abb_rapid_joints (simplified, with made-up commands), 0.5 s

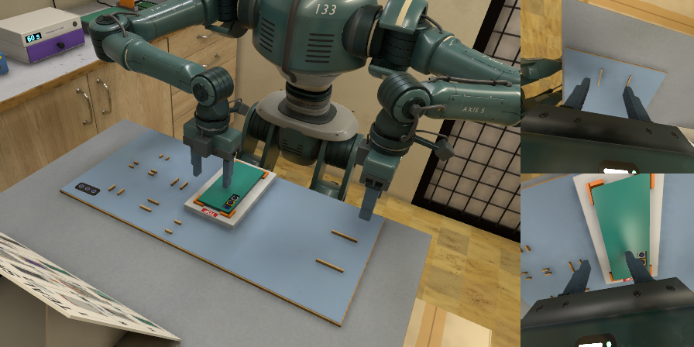R joints 81 24 -89 106 -99 90 -98, 399 -40 57, 0 0 -100, -1 100 0, 63. L joints 87 68 -81 119 92 -96 -38, 387 290 131, 0 1 -100, 100 1 0, 60. Torso joints 438. Base. Camera 996 342 616, -72 -33 -61, -46 88 8
T_ROB_R: MoveAbsJ [81.1,23.6,-88.9,105.9,-98.6,89.9,-98.2], v10, fine, tool0;
T_ROB_R: g_MoveTo 63.2;
T_ROB_L: MoveAbsJ [86.7,68.0,-81.0,119.3,91.5,-96.1,-38.3], v10, fine, tool0;
T_ROB_L: g_MoveTo 60.0;
Set_torso [438.1];
Set_base [0.0,0.0,0.0];

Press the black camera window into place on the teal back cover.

T_ROB_R: MoveAbsJ [81.7,39.0,-87.7,99.3,-97.0,88.2,-121.3], v300, fine, tool0;
